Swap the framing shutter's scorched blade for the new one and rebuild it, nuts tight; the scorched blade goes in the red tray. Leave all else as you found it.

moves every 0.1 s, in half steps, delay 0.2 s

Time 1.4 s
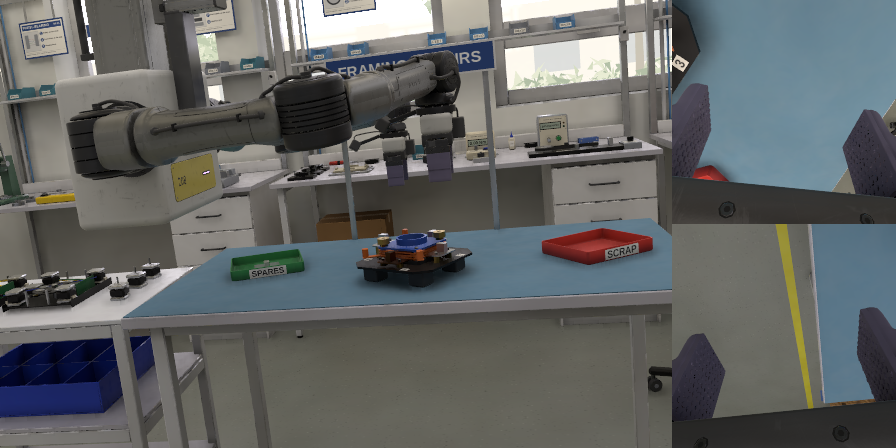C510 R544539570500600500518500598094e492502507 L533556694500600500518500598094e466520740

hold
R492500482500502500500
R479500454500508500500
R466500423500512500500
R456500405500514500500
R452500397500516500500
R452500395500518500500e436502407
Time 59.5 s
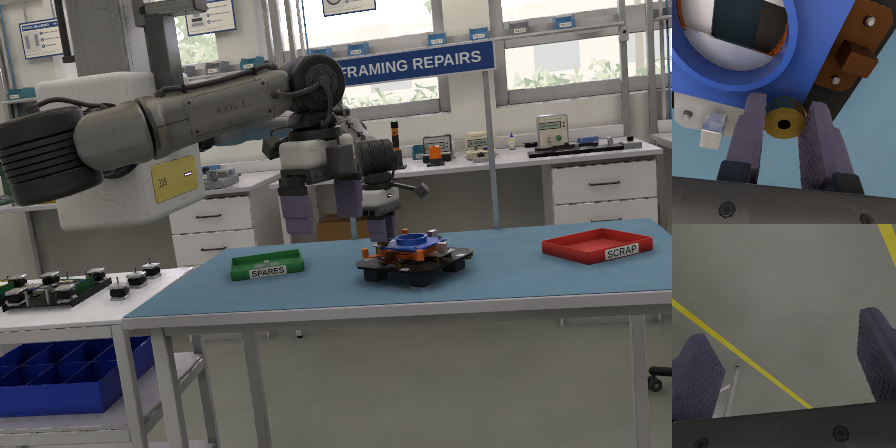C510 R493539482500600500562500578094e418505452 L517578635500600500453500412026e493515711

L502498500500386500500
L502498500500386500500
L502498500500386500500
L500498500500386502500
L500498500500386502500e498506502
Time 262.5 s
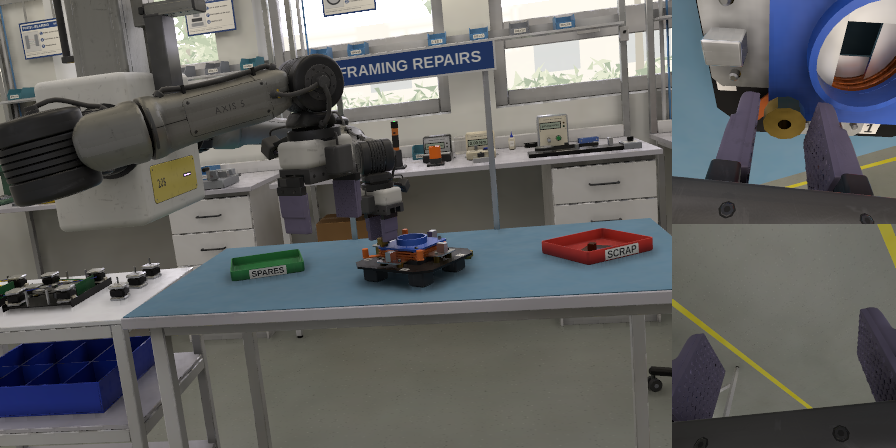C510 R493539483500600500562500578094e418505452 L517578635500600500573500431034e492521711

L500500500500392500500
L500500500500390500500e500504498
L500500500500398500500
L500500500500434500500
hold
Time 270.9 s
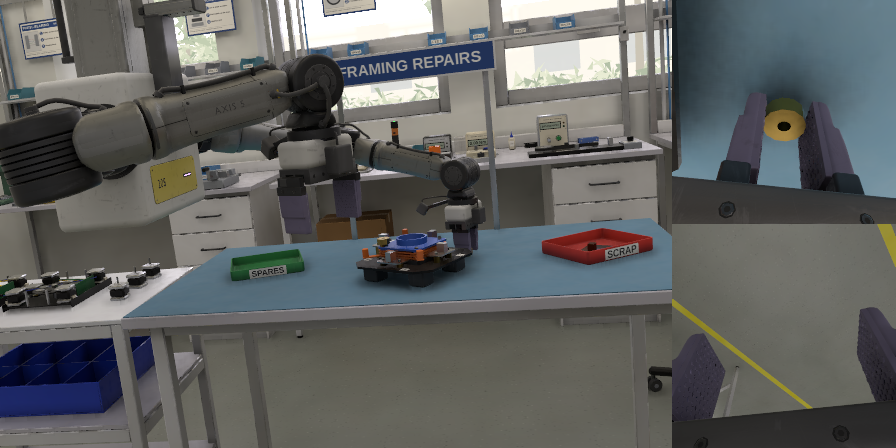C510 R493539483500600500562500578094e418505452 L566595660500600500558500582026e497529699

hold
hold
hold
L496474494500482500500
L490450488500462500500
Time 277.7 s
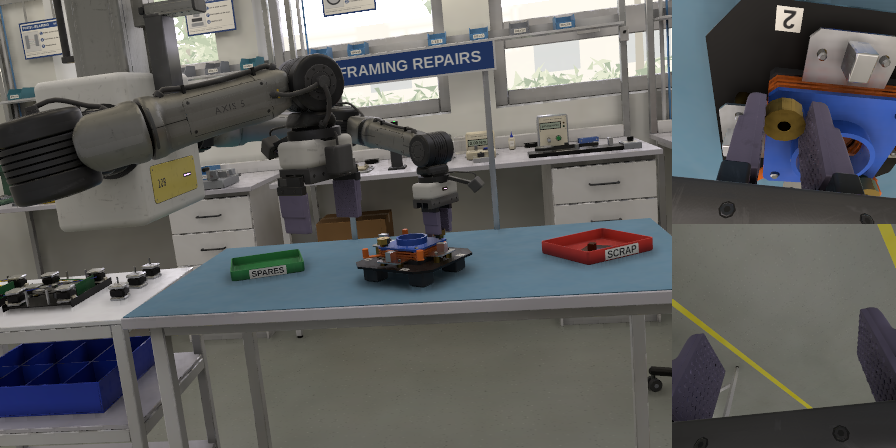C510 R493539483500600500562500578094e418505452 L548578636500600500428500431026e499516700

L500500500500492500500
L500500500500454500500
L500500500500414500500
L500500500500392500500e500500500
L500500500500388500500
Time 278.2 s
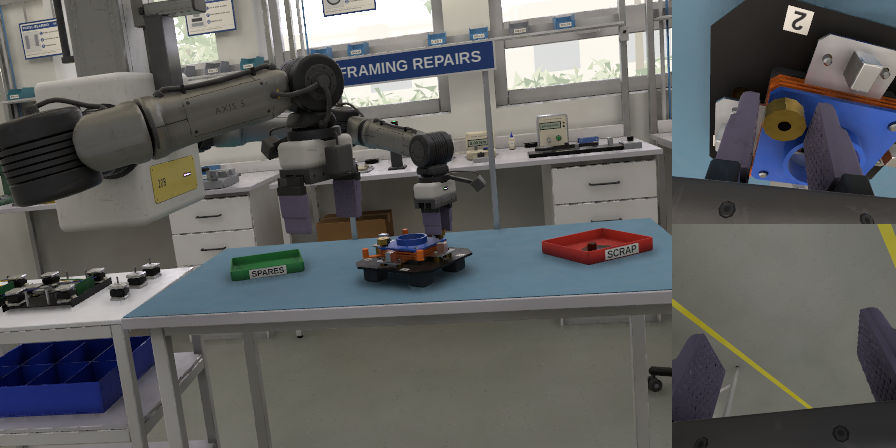C510 R493539483500600500562500578094e418505452 L548578636500600500445500417034e499517700

L500500500500386500500
L500500500500386502500
L500500500500386502500e500502500
L500500500500386500500
L502500500500386500500
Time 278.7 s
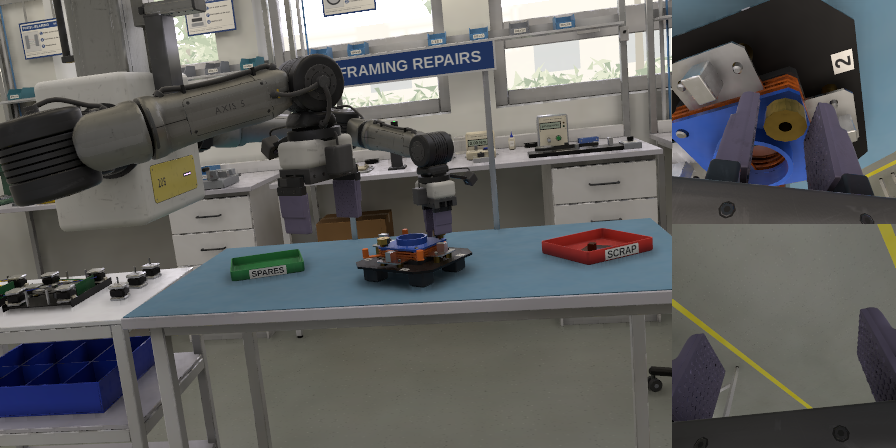C510 R493539483500600500562500578094e418505452 L548578636500600500542500409034e499518700

L500500500500388500500
L500500498500388500500e500498500
L500500500500386500500
L500500500500386502500
L500500500500386502500
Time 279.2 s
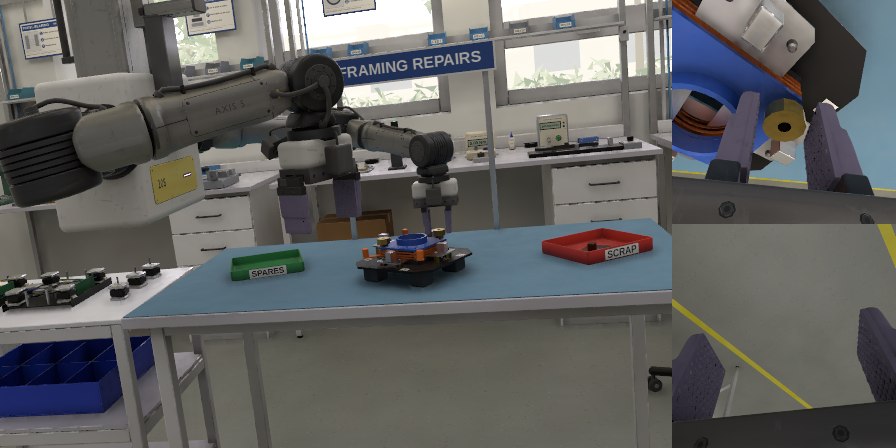C510 R493539483500600500562500578094e418505452 L548578636500600500599500489034e499519700

L500500500500386500500
L500500500500386500500e500500500
L500500500500386500500
L500498500500386500500
L500500500500386502500
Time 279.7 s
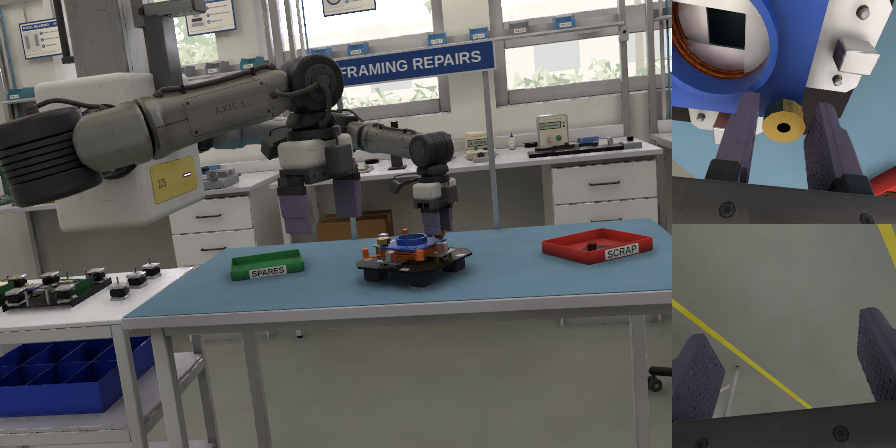C510 R493539483500600500562500578094e418505452 L548578636500600500561500580034e498520700

L500500500500386502500
L500502500500386500500e500506498
L500500500500386500500
L500500500500388500500
L500500500500388500500e498504502
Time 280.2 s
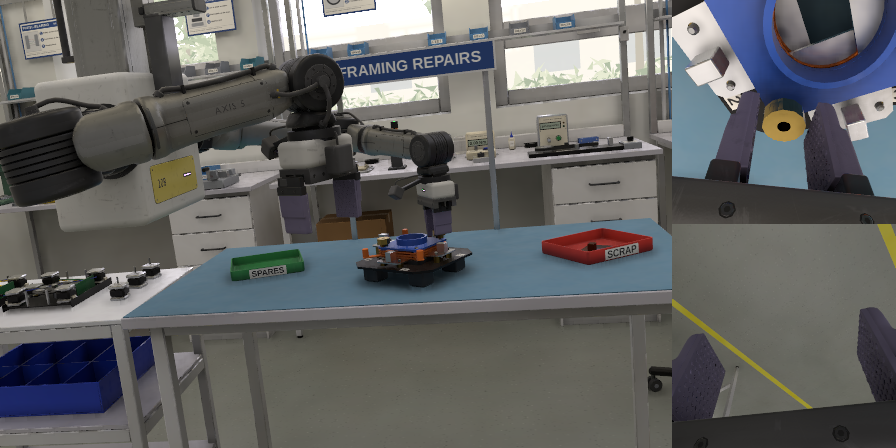C510 R493539483500600500562500578094e418505452 L548578636500600500463500593034e498522700

L500500500500386500500
L500500500500386500500
L500500500500386500500
L500500500500394500500e500506498
L500500500500432500500
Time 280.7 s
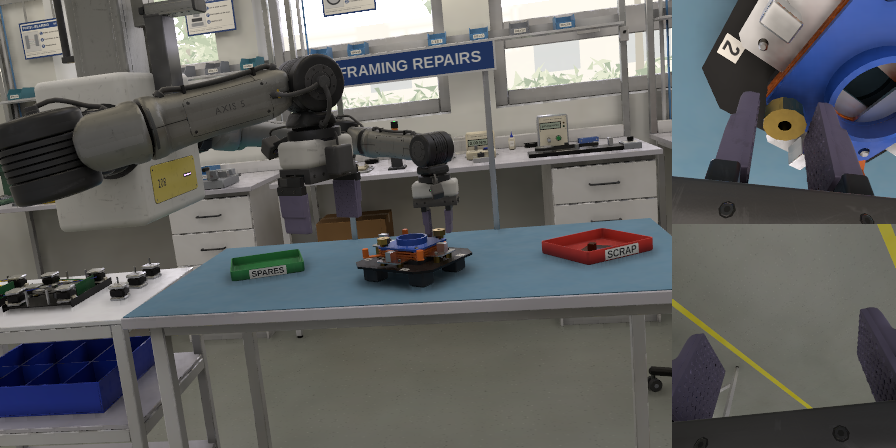C510 R493539483500600500562500578094e418505452 L548578636500600500401500516034e498524700

hold
L500500500500496500500
hold
L500500500500500500466
hold
hold
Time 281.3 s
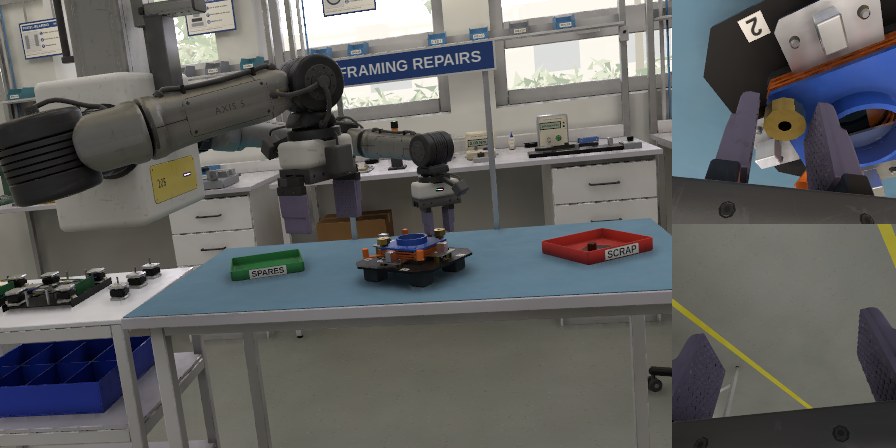C510 R493539483500600500562500578094e418505452 L548578636500600500403500476034e498525700

hold
hold
hold
L500500500500508500500
L500500500500546500500
L500500500500588500500
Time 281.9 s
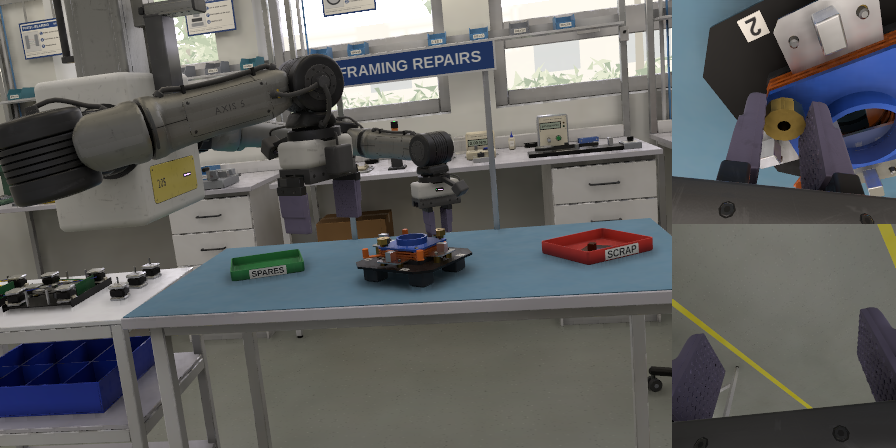C510 R493539483500600500562500578094e418505452 L548578636500600500403500476026e498525700

L500500500500610500500e504488498
L500500500500612500500
L500500500500612500500
L500500500500614500500
L500500500500614500500e504488498
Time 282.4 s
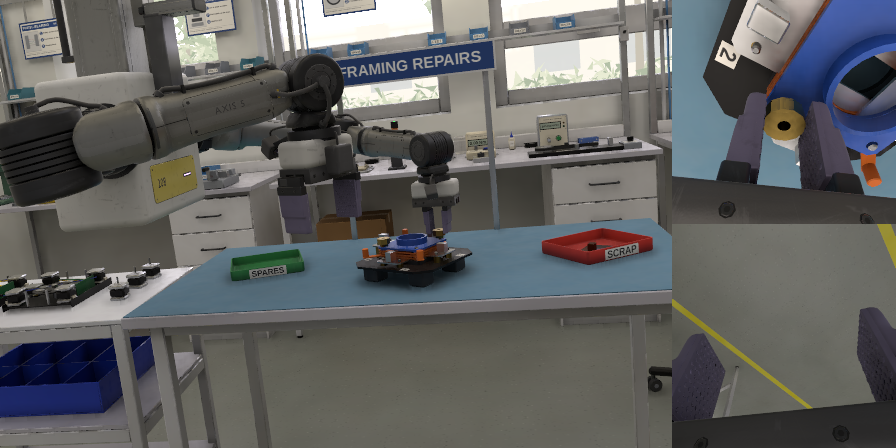C510 R493539483500600500562500578094e418505452 L548578636500600500411500547026e498524700

L500500500500614500500
L500500500500614500500
L500500500500614500500
L500500500500614500500e502488500
L500500500500614500500
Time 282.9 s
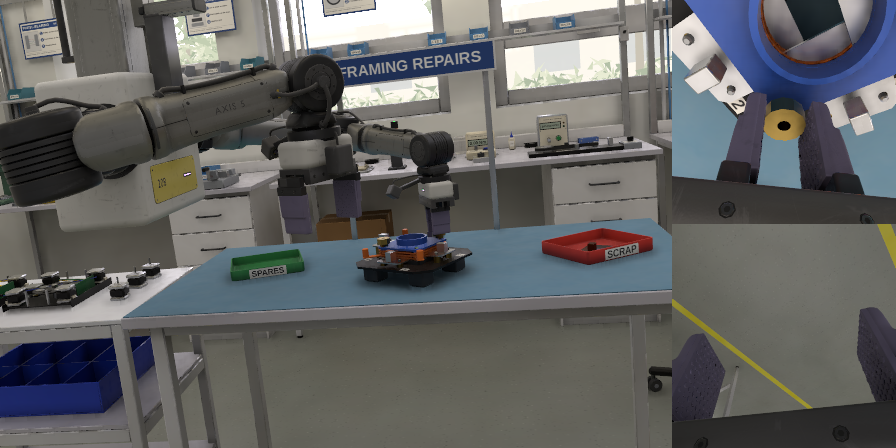C510 R493539483500600500562500578094e418505452 L548578636500600500494500600026e498522700

L500500500500614500500
L500500500498614500500
L500500500498614500500
L500500500500614500500e500490502
L500500500500614500500
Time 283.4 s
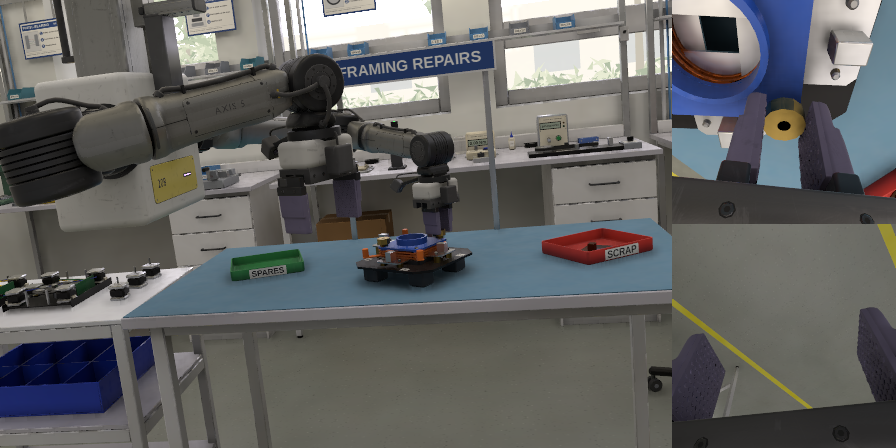C510 R493539483500600500562500578094e418505452 L548578636500600500582500557026e499520700

L500500502500614500500
L500500502500614500500
L500500500500614500500e500488502
L500500500500614498500
L500500500500614498500
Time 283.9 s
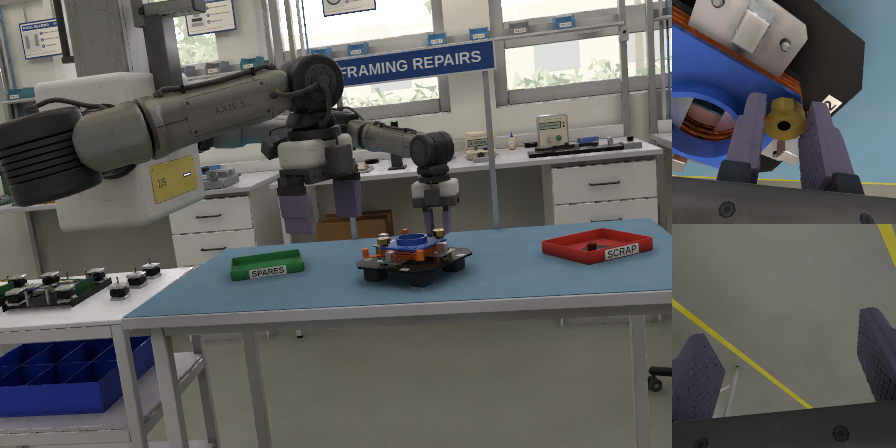C510 R493539483500600500562500578094e418505452 L548578636500600500591500459026e499519700

L500500500500614500500
L500500500498614500500
L500500500498614500500e500492502
L500500500498614500500
L500500500498614500500
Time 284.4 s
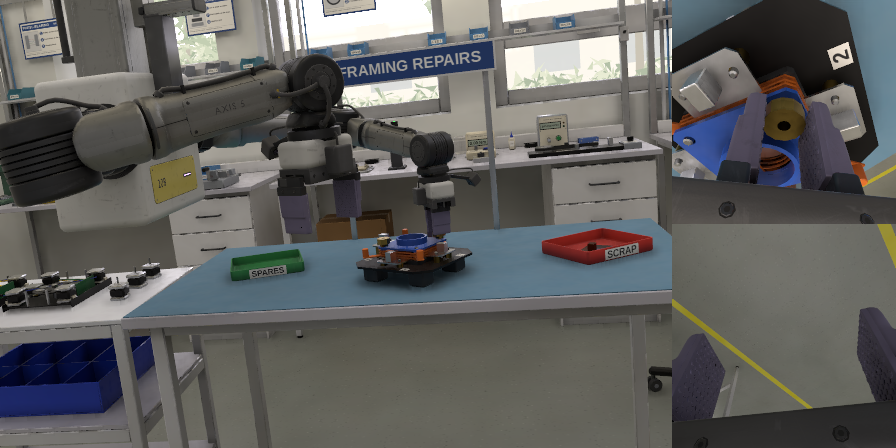C510 R493539483500600500562500578094e418505452 L548578636500600500512500401026e499518700

L500500500498606500500
L500500500498568500500
L500500500500526500500
L500500500500506500500
hold
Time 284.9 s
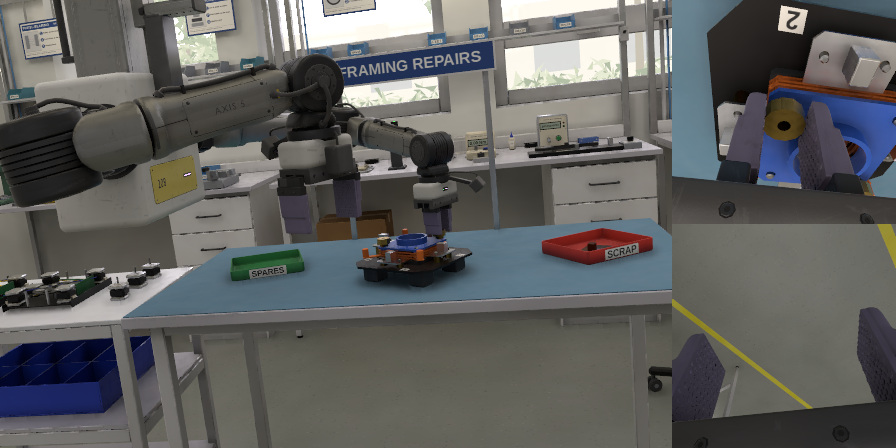C510 R493539483500600500562500578094e418505452 L548578636500600500430500429026e499517700

hold
L500500500500500500510
L500500500500500500508
hold
hold
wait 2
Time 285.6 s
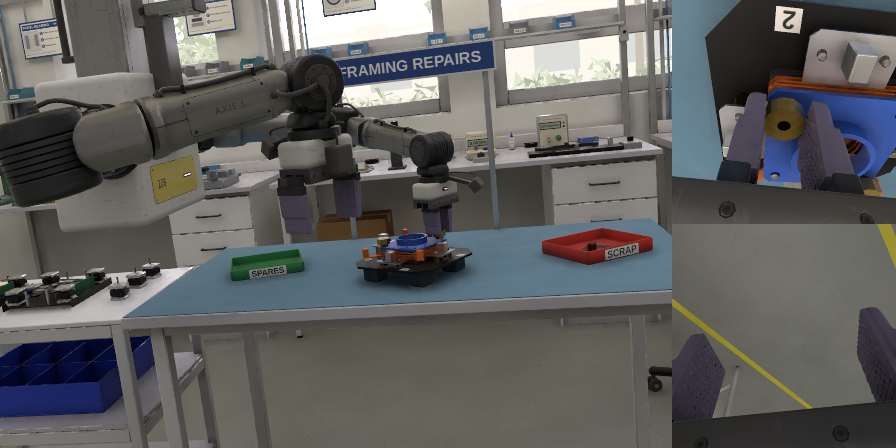C510 R493539483500600500562500578094e418505452 L548578636500600500428500431028e499517700

L500500500500492500500e502492498
L500500500500454500500
L500500500500412500500
L500500500500390500500
L500500500500386500500e500502500
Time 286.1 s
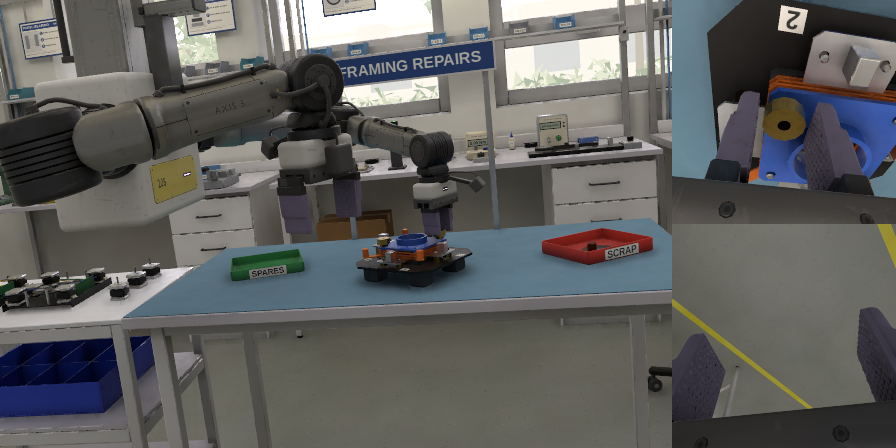C510 R493539483500600500562500578094e418505452 L548578636500600500437500422034e499516700

L500500500500386500500
L500500500500386500500
L500500500500386500500
L500500500500386502500e498502502
L500500500500386500500
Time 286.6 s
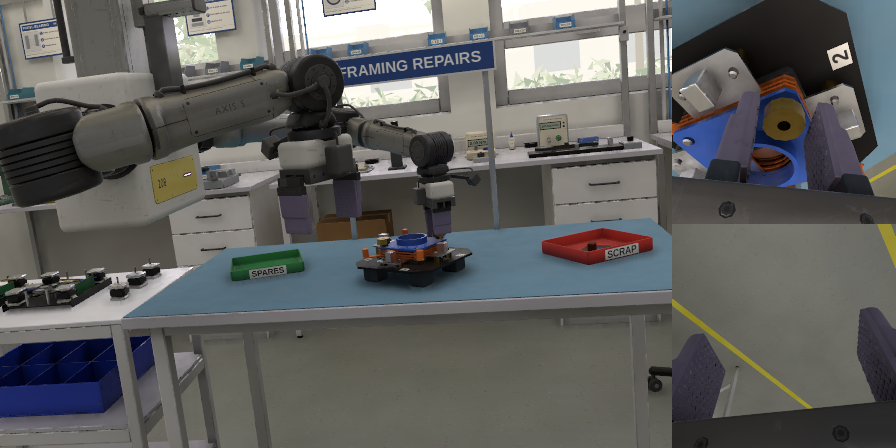C510 R493539483500600500562500578094e418505452 L548578636500600500533500405034e499518700

L500498500500388500500
L500500500500386500500e500502500
L500500500500386500500
L500500500500386500500
L500500500500386502500
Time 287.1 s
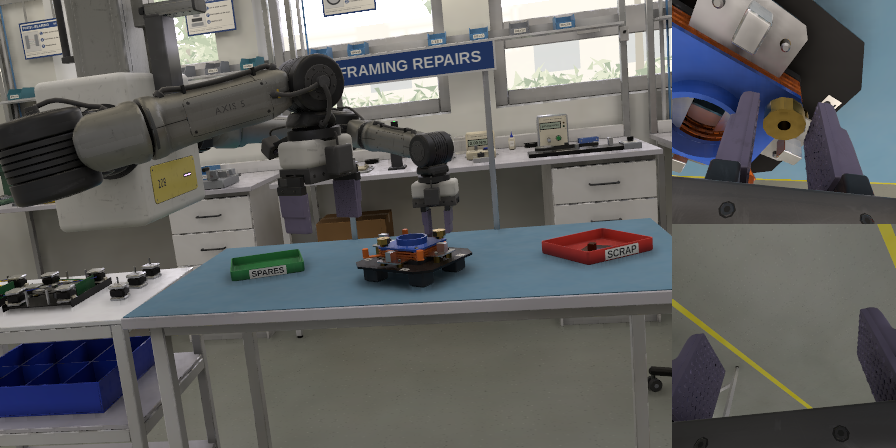C510 R493539483500600500562500578094e418505452 L548578636500600500598500479034e499519700

L500500500500386502500e500504498
L500500500500386500500
L500500500500386500500
L500502500500386500500e498504502
L500500500500386500500
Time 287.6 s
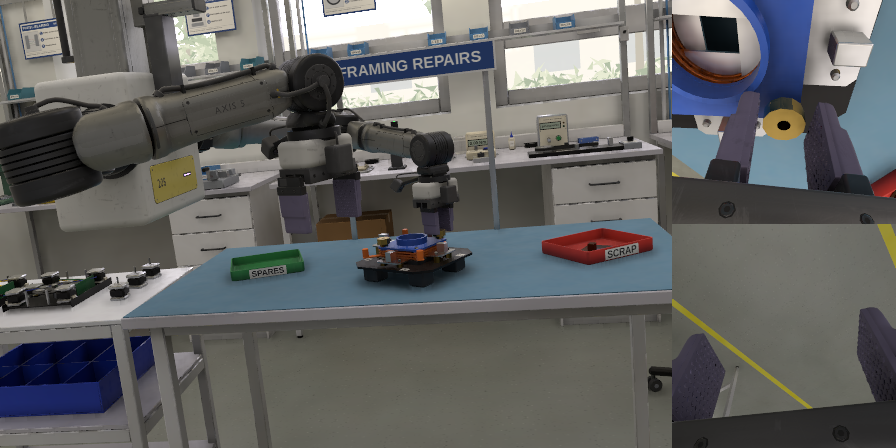C510 R493539483500600500562500578094e418505452 L548578636500600500568500573034e499520700

L500498500500386500500
L500500500500388500500
L500500500500386500500e498504502
L500500500500386500500
L500500500500386500500
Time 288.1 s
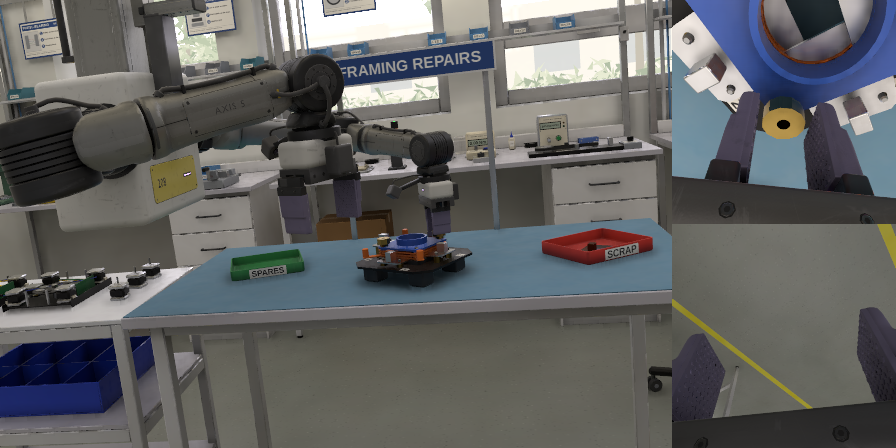C510 R493539483500600500562500578094e418505452 L548578636500600500473500596034e498522700

L500500500500386502500e498506500
L500500500500386502500
L500500500500386500500
L500500500500394500500
L500500500500432500500
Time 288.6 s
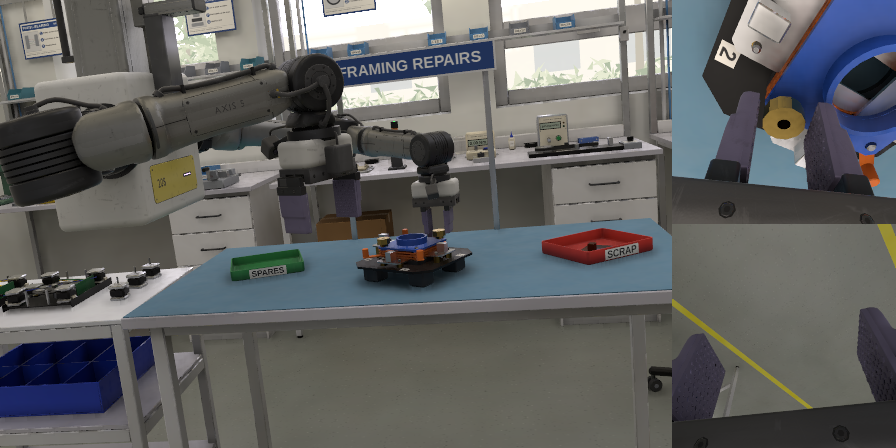C510 R493539483500600500562500578094e418505452 L548578636500600500404500527034e498524700

hold
L500500500500496500500
hold
hold
hold
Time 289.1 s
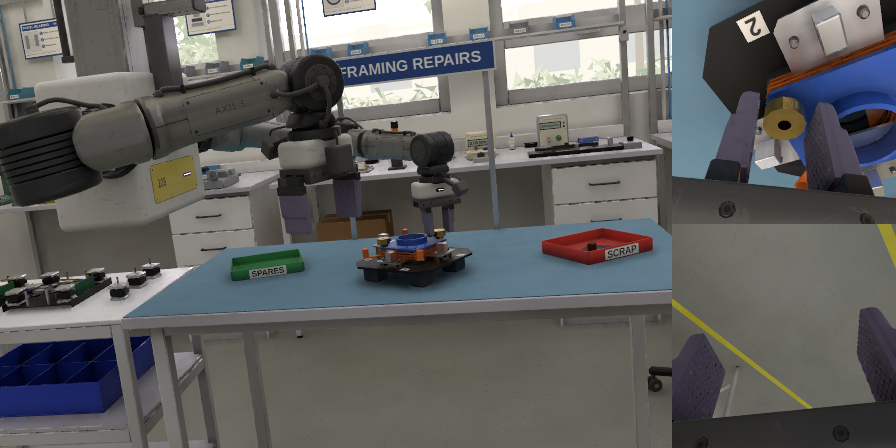C510 R493539483500600500562500578094e418505452 L548578636500600500403500476034e497526700

L500498498500500498466
hold
L500500500500500500500
hold
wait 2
L500500500500508500500e502492500
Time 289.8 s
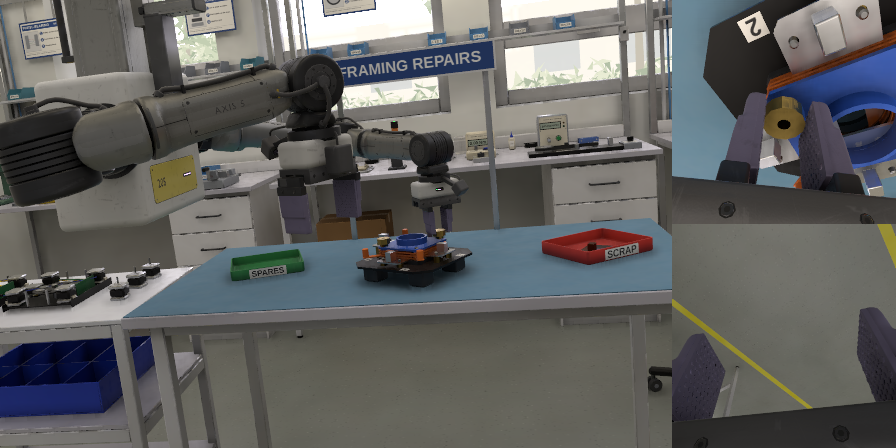C510 R493539483500600500562500578094e418505452 L548578636500600500403500476026e497526700

L500500500500546500500e502492500
L500500500500588500500
L500500500500610500500e502492500
L500500500500612500500
L500500500500612500500
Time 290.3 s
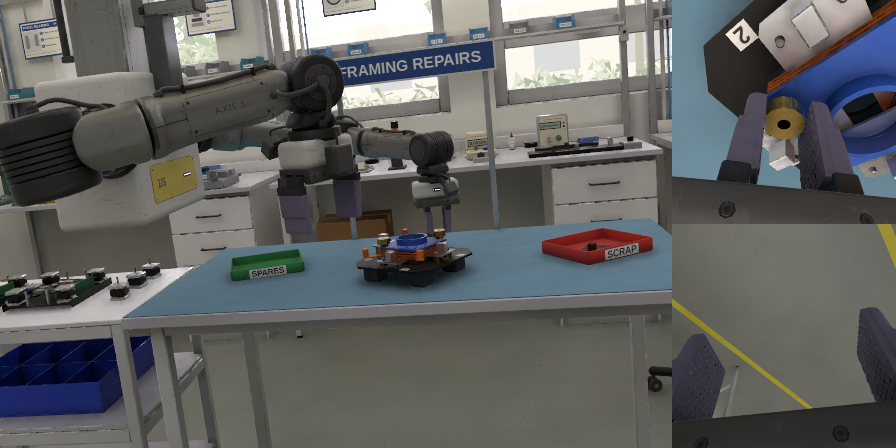C510 R493539483500600500562500578094e418505452 L548578636500600500400500508026e498525700

L500500500500614500500e502490500
L500500500500614500500
L500500500500614500500
L500500500500614500500e502490500
L500500500500614498500
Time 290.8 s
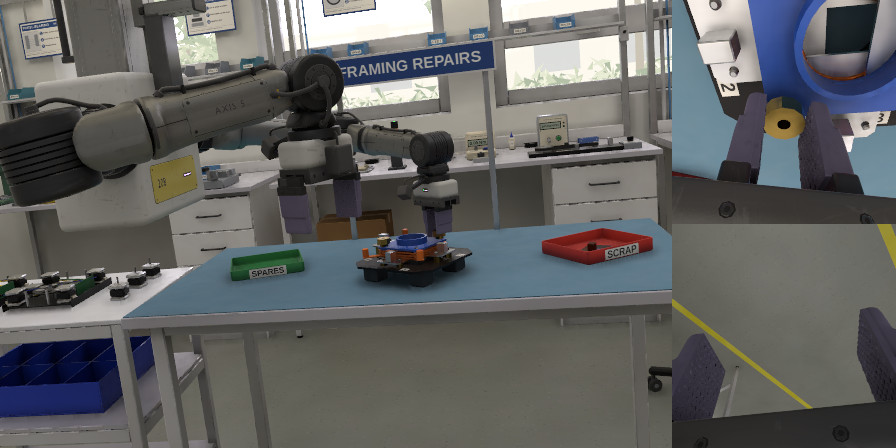C510 R493539483500600500562500578094e418505452 L548578636500600500455500589026e498522700

L500500500500614498500
L500500500500614500500
L500500500500614500500e500490502
L500500500500614500500
L500500500500614500500
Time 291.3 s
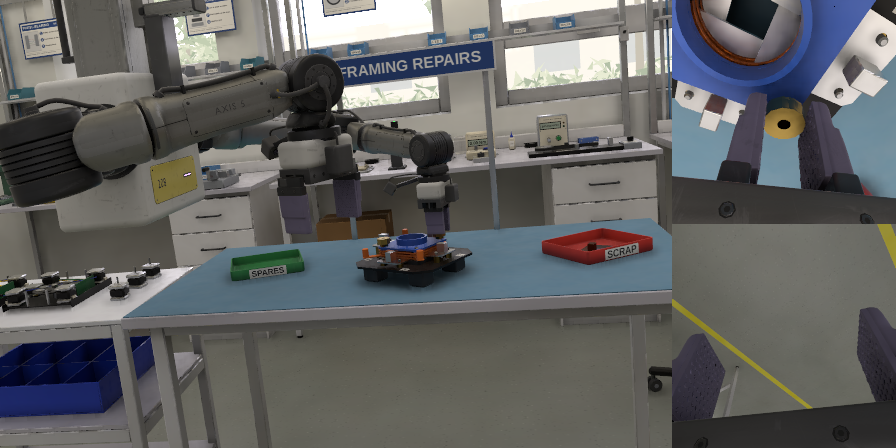C510 R493539483500600500562500578094e418505452 L548578636500600500553500585026e498521700

L500500500500614500500
L500500500500614500500e502494498
L500500500500614500500
L500500500500614500500e500490502
L500500500500614500500
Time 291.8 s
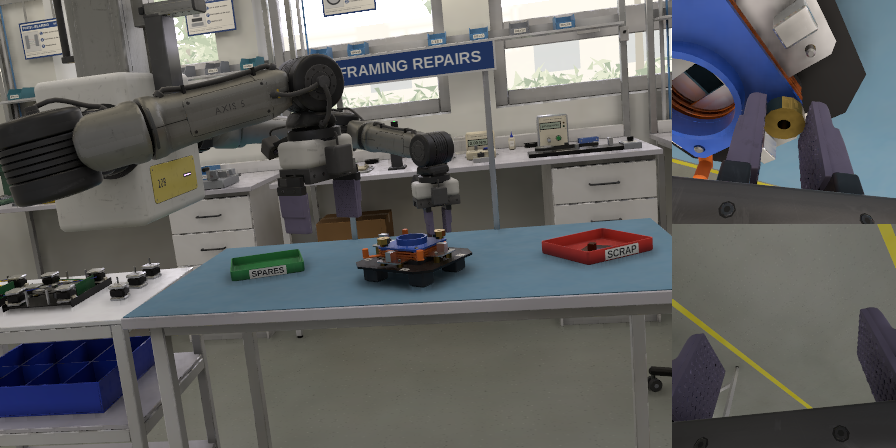C510 R493539483500600500562500578094e418505452 L548578636500600500600500498026e499519700

L500500500500614498500
L500500500498614498500e500494502
L500500500498614500500
L500500500500614500500
L500500500500614500500
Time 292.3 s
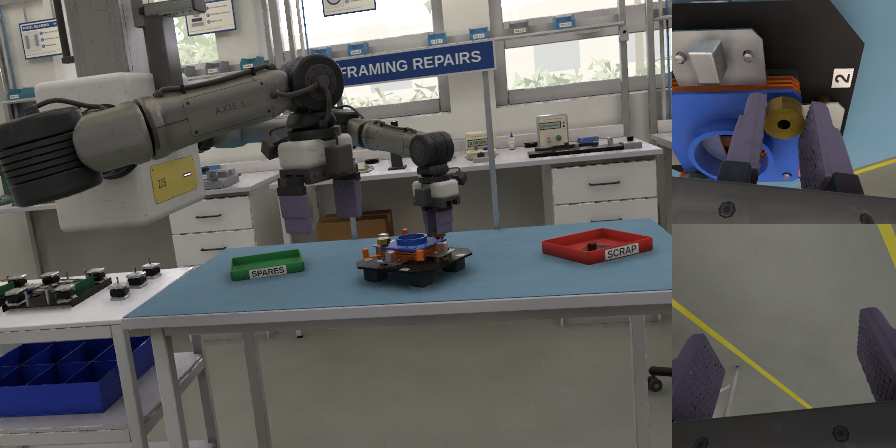C510 R493539483500600500562500578094e418505452 L548578636500600500551500414026e499518700

L500500500498614500500e500490502
L500500500498614500500
L500500500498606500500
L500500500498570500500
hold
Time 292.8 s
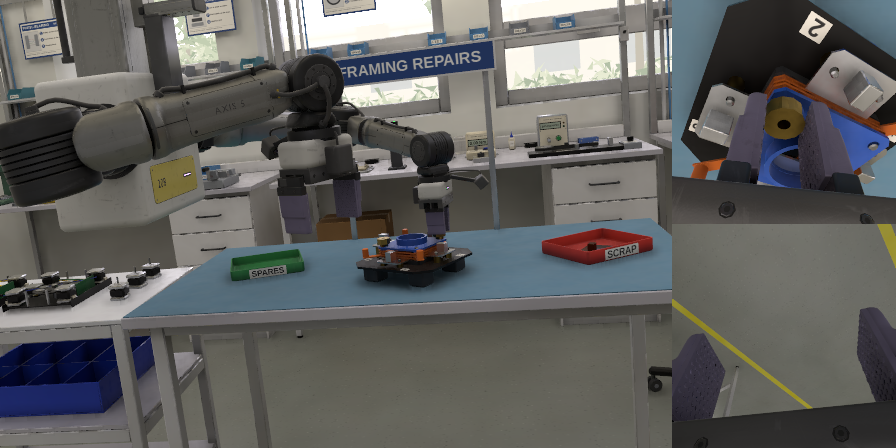C510 R493539483500600500562500578094e418505452 L548578636500600500452500412026e499516700

L500500500500504500500
L500500500500500500500
L500500500500500500510
L500500500500500500508
hold
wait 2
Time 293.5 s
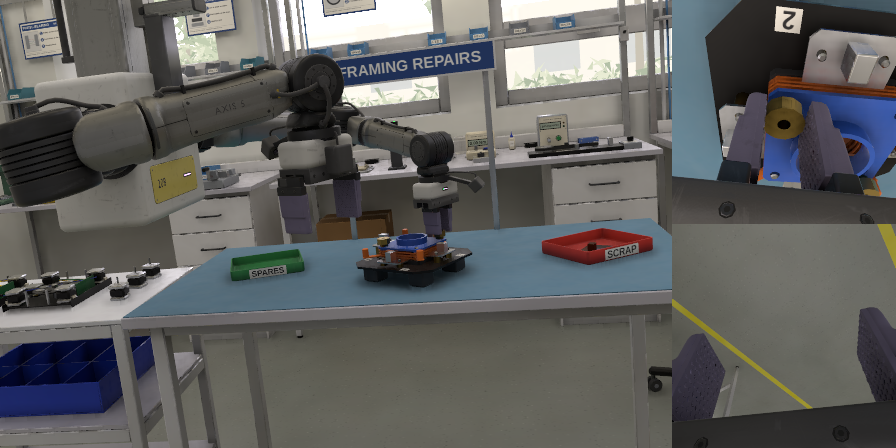C510 R493539483500600500562500578094e418505452 L548578636500600500428500431026e499516700

hold
L500500500500492500500
L500500500500454500500
L500500500500414500500e500500500
L500500500500392500500
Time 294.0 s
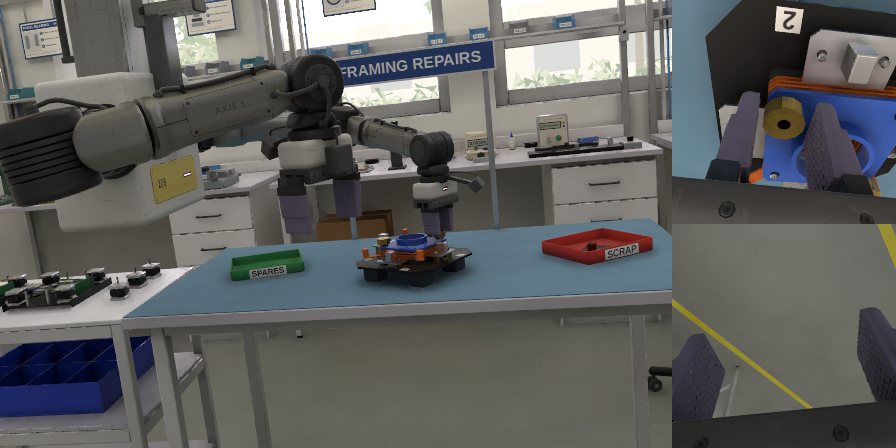C510 R493539483500600500562500578094e418505452 L548578636500600500429500429034e499516700

L500500500500386500500
L500500500500386500500e498506502
L500500500500386500500
L500500500500386500500e500500500
L498500500500386502500
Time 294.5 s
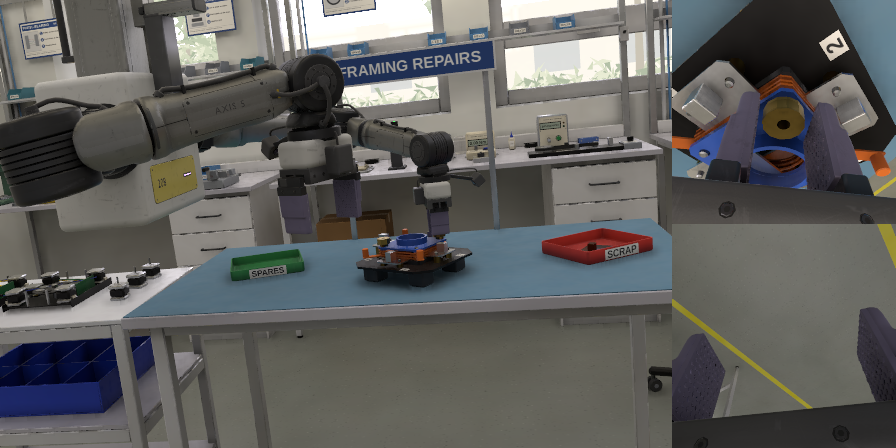C510 R493539483500600500562500578094e418505452 L548578636500600500512500401034e499517700

L500498500500386502500
L500502500500386500500
L500500500500386500500e500502500
L500500500500386500500
L500498500500386500500
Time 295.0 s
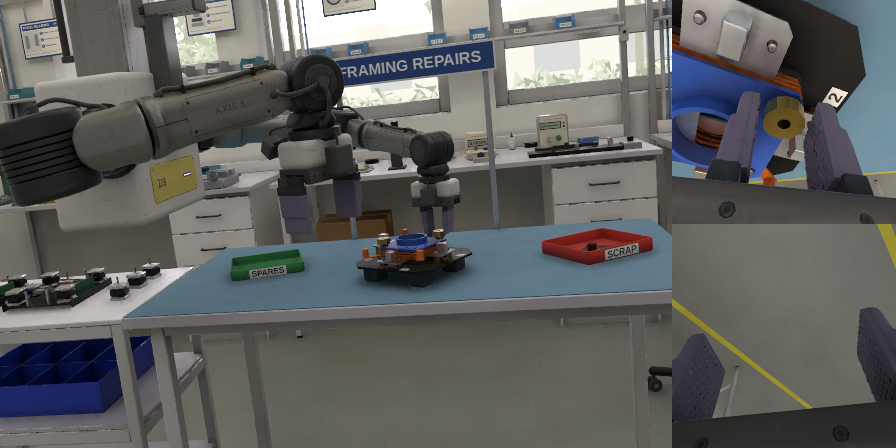C510 R493539483500600500562500578094e418505452 L548578636500600500591500459034e499519700

L500500500500386502500
L500500500500388502500e498502502
L500500500500386500500
L500498500500386500500
L500500500500386500500e498504502
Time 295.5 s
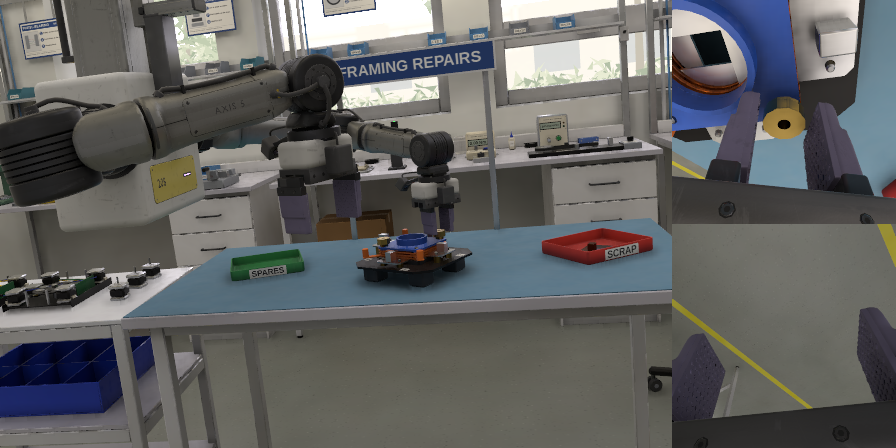C510 R493539483500600500562500578094e418505452 L548578636500600500582500557034e499520700

L500500500500386500500
L500500500500386502500
L500500500500386502500
L500500500500386500500e498504502
L500500500500386500500
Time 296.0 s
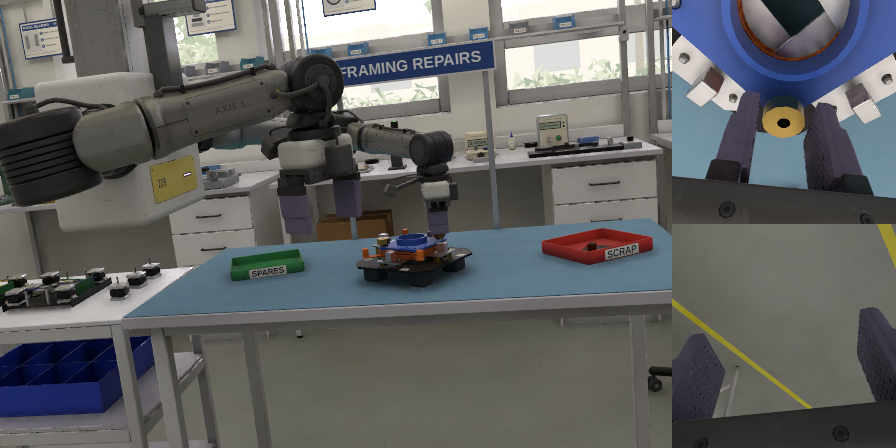C510 R493539483500600500562500578094e418505452 L548578636500600500493500600034e498522700

L500500500500386500500
L500500500500388500500e500506498
L500500498500386500500
L500500500500386500500
L500502500500394500500e498508500
